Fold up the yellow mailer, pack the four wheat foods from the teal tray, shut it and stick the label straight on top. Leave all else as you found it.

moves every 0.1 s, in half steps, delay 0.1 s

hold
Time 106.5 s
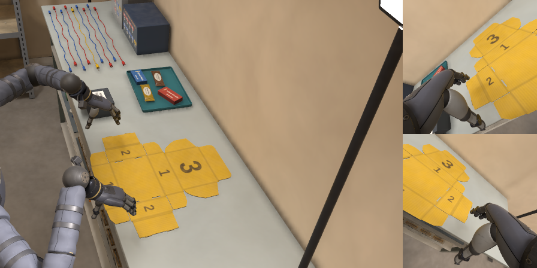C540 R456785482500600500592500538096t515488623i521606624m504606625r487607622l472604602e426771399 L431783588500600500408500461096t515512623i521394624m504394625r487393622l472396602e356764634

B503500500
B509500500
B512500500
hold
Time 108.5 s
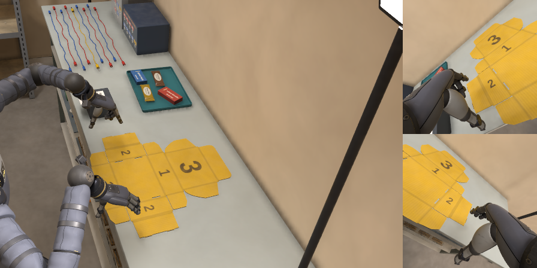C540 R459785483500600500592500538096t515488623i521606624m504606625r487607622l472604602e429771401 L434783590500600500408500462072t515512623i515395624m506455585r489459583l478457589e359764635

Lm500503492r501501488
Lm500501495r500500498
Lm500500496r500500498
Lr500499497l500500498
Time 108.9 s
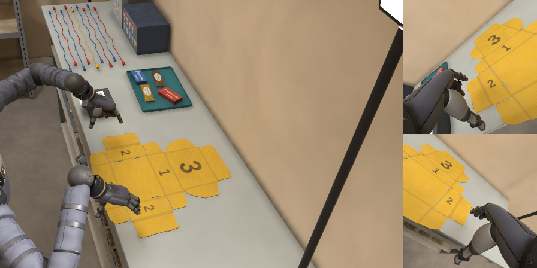C540 R459785483500600500592500538096t515488623i521606624m504606625r487607622l472604602e429771401 L434783590500600500408500462072t515512623i515395624m506457575r490460568l479462563e359764635

Lr500500498
Lr500500498l500500498
hold
R501500502500498500500t500503501i500497501m500497500r500497500l500498501 L499502498t500497501i500508502l500499498
R504506513500488500500t500511501i500489501m500488500r500488500l500491504 L499510484500506500500t500489502i500517500
R510512528500478500500t500512501i500489501m500488500r500488500 L498522465499512498500t500489501i500516497
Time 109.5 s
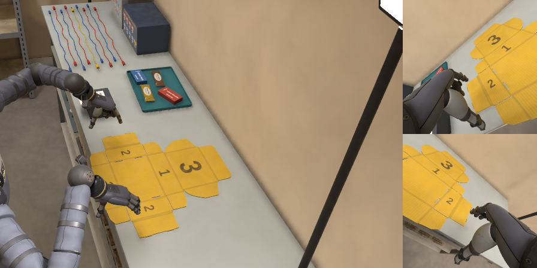C540 R459785484500600500591500542094t515492624i521601626m504602625r487602622l472601604e429771401 L434784588500600500407500463063t515508624i515404625m506457574r490460566l478461560e359764635

R513516538500470500500t500512500i500488500m500488500r500489500 L497536447501520496500t500488500i500512491
R516518543500464500500t500511500i500489500m500488500r500488500l501493503 L496546435501524496500t500491496
R515518546500464500500i500494500m500493500r500494500l501490503 L496548428501526496500t500490491i500504493
R514518544500464500500t500509500i500497500m500498500r500494500 L495550424501528496500t500495493i500502496
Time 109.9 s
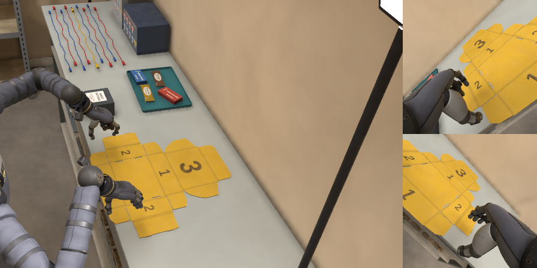C540 R463789493500600500578500562065t515507625i521586626m504586625r488587622l473590608e432775406 L433793575503600500402503479041t516493621i515417616m506457574r490460566l478461560e362770633

R514518544502464499500t500502500i500499500m500498500r500498500l500495501 L495550424501528496500t500497494
R514518544502464499500t500504500i500498500r500496500l500498500 L495550424499528496500t500498499i500501499
R514518544500464500500t501515499i500491500m500494500 L495550424499528496500t500495499i501505499m500500498r500500498l500500498
R516518543500464500500t500499500i500501500m500499500 L496548428500526494500t500499498i500501500m500500499r500500501l501500500e519530480
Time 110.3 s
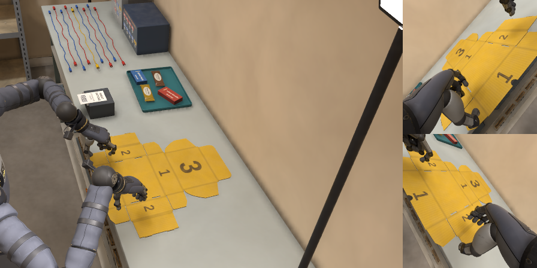C540 R466793502500600500558501581054t515514624i521583626m504584625r488583622l473585609e436779412 L432804559506600500400506500036t515489616i515420613m506456574r490460565l478461559e367777628

R517518545502464499500t500508499i500495499m500496499 L497540438501522496500t500498499i500502500r500500499l501500500e520522482
R515518546502464499500t499493500i500501500m500499500 L497530453499518498500t499501497i499497500m500500501r500500501
R514518544500464500500m500499500 L497518474499510498500
R514518544499464498500m500501500 Lt500501498
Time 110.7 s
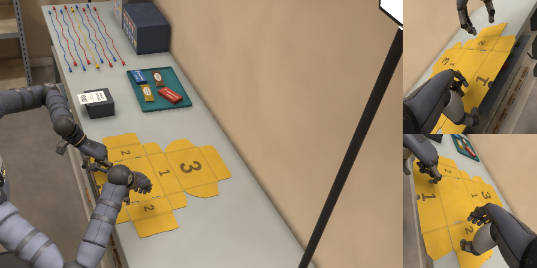C540 R469797512499600500535500594053t515514624i521582626m504582625r488583622l473585609e440782421 L432811549508600499401508513035t515488613i515419613m506457574r490460566l479461559e370781625

R513518544501464498500m500501500 Li500499500
R513518544502464499500
R516518543500464500500 L500500500
R516518543500464500500
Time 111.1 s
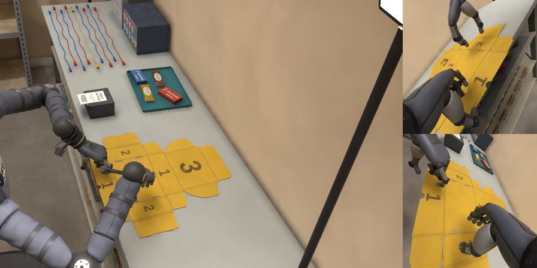C540 R473801521500600500508500600056t514512624i521582626m504582625r488583622l473585609e443784431 L432811549509600499401509513036t515488612i515418613m506456574r490460566l479461559e370781625

R515518546500464500500
R514516544500464500500
R514518544500464500500
R514518544499466498500
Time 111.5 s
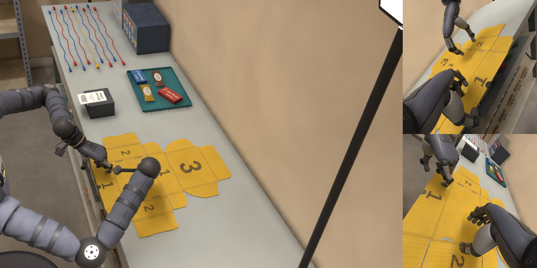C540 R476805531499600500481500598056t514512624i521582626m504582625r488583622l473585609e446784445 L432811549509600499401509512036t515488612i515418613m506456574r490460566l479461559e370781625

R514518542501466498500
R512514536502470499500
R507510523500482500500
hold
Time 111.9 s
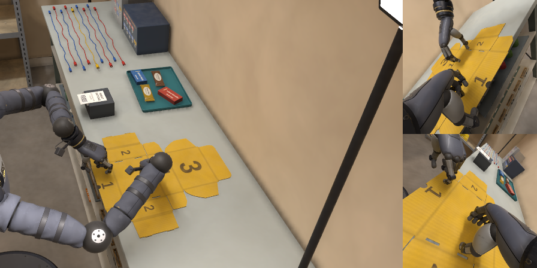C540 R478808539500600500462500592056t514512624i521582626m504582625r488583622l473585609e448782456 L432811549509600499401509512036t515488612i515418613m506456574r490460566l479461559e370781625

hold
hold
R502514499
R502528499
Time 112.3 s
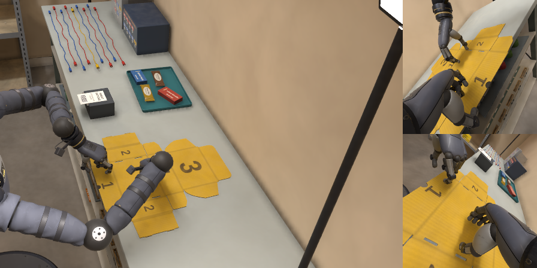C540 R478808538500600500462500592056t514512624i521582626m504582625r488583622l473585609e448782456 L432811549509600499401509512036t515488612i515418613m506456574r490460566l479461559e370781625

R502534499
R501528498
R499526498
R499528498
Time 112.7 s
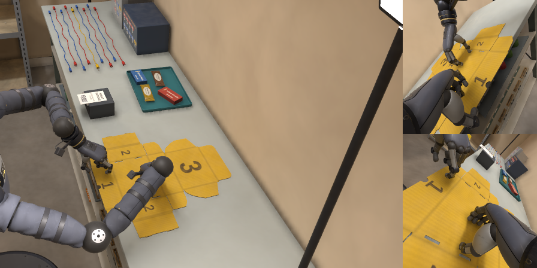C540 R479813538500600501462499592056t514511624i521582626m504582625r488583622l473585609e447785456 L431810549509600499401509512036t515488612i515418613m506456574r490460566l479461559e370781625

R500530500498498501500t501500500
hold
R501530498i501502500
Rt501502501
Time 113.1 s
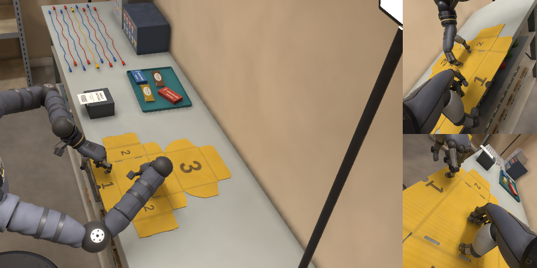C540 R479814539501600501461499592057t514510624i521581625m504582625r488583622l473585609e447785456 L431811549509600499401509512036t515488612i515418613m506456574r490460566l479461559e370781625

R501532498i501503500 L504502501
R501536498 L509510502
R501542496 L511522501
Rt502502501 L511528503
Ri501504501 L511530503
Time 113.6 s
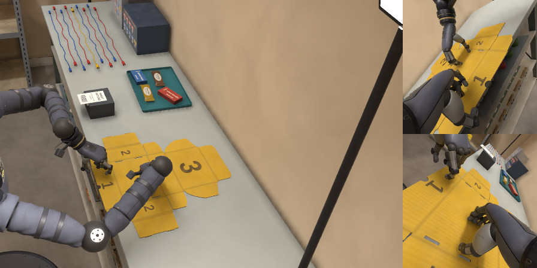C540 R479813539501600501461500592056t514510624i521581625m504582625r488583622l473585609e447785456 L432813549509600499401509513036t515488612i515418613m506456574r490460566l479461559e369783624

Rm500500501 L511526503
Rt502503500 L511520503
L514510504
R501544498 L517506508
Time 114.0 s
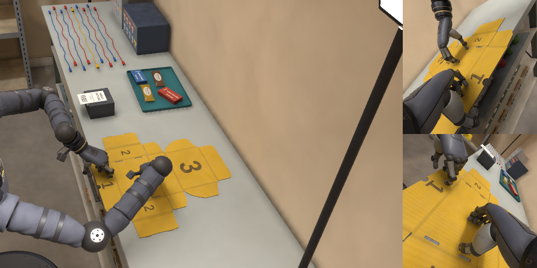C540 R479813539501600501461500592056t515511625i521581625m504582625r488583622l473585609e447785456 L433817549509600499401509513036t515488612i515419613m506456574r490460566l479461559e368785624

Ri502505500 L519506509
L519504509i500498501
Rm499500500 L517502508
Rt502504500 L512498507i500497501
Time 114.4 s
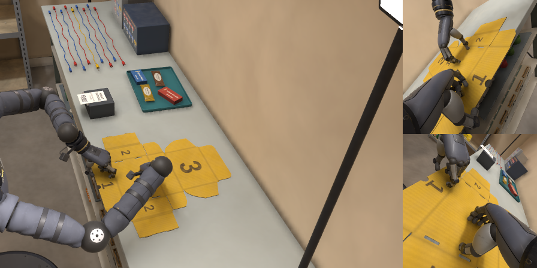C540 R479813539501600501461500592057t515510624i521582625m504582625r488583622l473585609e447785456 L435817550509600499401509513037t517490613i515419613m506456574r490460566l479461559e369785624

Ri501505501 L509488504t498498500
L509478504t497498499i500499500
L509472504i500501500
Rm500500501 L512468505t497497499
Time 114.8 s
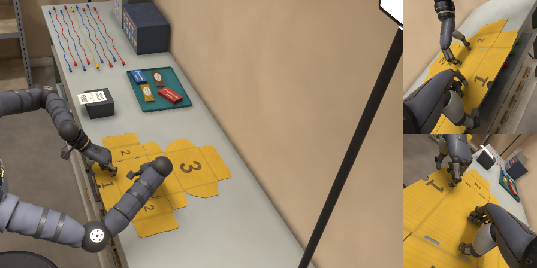C540 R479813539501600501461499592057t515510624i522582625m504582625r488583622l473585609e447785456 L436815550509600499401509512039t516490613i515417614m506456574r490460566l479461559e369784624

Rt503504501i500504500 L519464507
L524462510t497497499e513470503
Rt503505501 L528462511
L529468513t497496499
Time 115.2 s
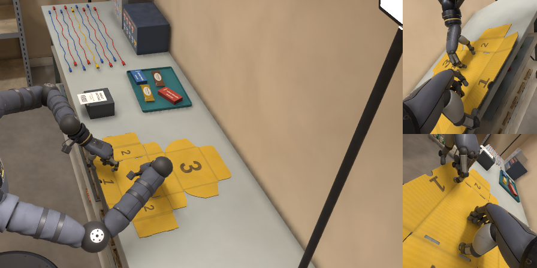C540 R479813539501600501461499592057t515511624i521583625m503582625r488583622l473585609e447785456 L438807551509600499401509512038t516490613i515418614m506456574r490460566l479461559e372778625

L528476511
L526482511t497496498
Ri500503500m501500500 Lt497496498
Lt497496498
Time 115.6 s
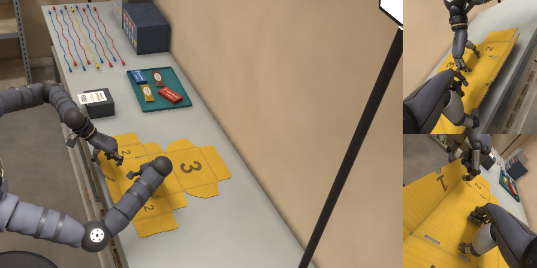C540 R479813539501600501461500592057t515511625i521583625m503582625r488583622l473585609e447785456 L442802553509600499401509512037t515489613i515418614m506456574r490460566l479461559e373776624

L509500504
hold
hold
L495508497t498497499
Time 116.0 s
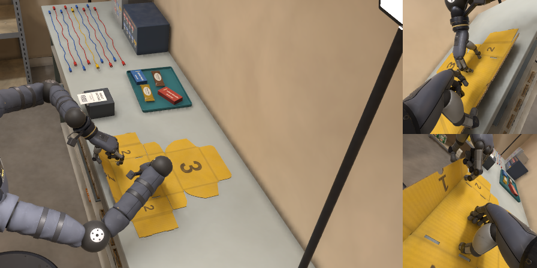C540 R479813539502600501461500592057t515511625i521583625m504582625r488583622l473585609e447785456 L442802553509600499401509512036t515488612i515418614m506456574r490460566l479461559e373776624

L479516491
Rm501500501 L468524488499500496500t499498499
Ri500502501 L468528488499500490500t500499500
L477534492496500480500t502502501
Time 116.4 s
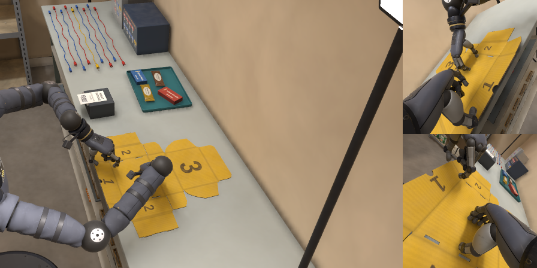C540 R479813539501600501461500592057t515511625i521583625m504582625r488583622l473585609e447785456 L436805551512599499401512512034t513486611i515418614m506456574r490460566l479461559e370780625

Rt502505500 L487536497496502472500t502503501
Ri499502500 L498532501496502472500
L509526504495502476500
Rt502506500m500501500 L526514511496500487500
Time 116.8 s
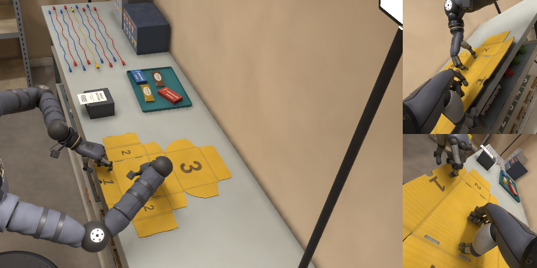C540 R479813539501600501461499592057t515511624i521582626m504582625r488583622l473585609e447785456 L434811550530595496406530512036t515488612i515418614m506456574r490460566l479461559e360788627

L536500517e501490504
Rt503506500 L538478516
L537462514501500502500
Rt503506500 L542458517501500504500
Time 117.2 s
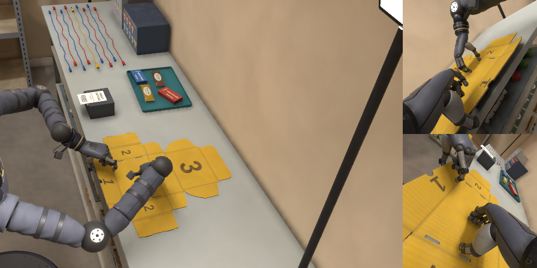C540 R479813539501600501461500592057t515511624i521583625m504583625r488583622l473585609e447785456 L440809552534594495407534512037t515490612i515418614m506456574r490460566l479461559e362784628

L552462521502500506500
L561474524501500510500t499498500
Ri500501500 L568486527500500515500
L568502528501500516500t498496499
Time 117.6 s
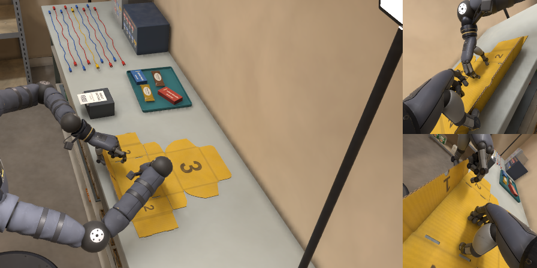C540 R479813539501600501461499592057t514511624i521583625m504582625r488583622l473585609e447785456 L449802556529596496405529512039t517491613i515418614m506456574r490460566l479461559e369778627

L566516527502500516500t497496499e532480487
L557526523502500514500e527486486
Rt504507501 L545528519501500510500
Rm500500501 L529520513t497496499
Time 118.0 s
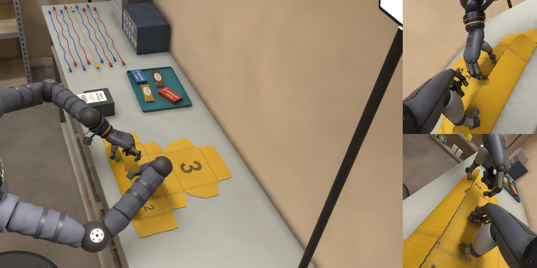C540 R479814539501600501461500592057t515511624i521583625m504583625r488583622l473585609e447785456 L460804561518598497403519513037t516489613i515418614m506456574r490460566l479461559e374775624

Ri501500501 L514512506501500502500t497497499
hold
Lt496497499
Rt504507500 L507508504500502500500
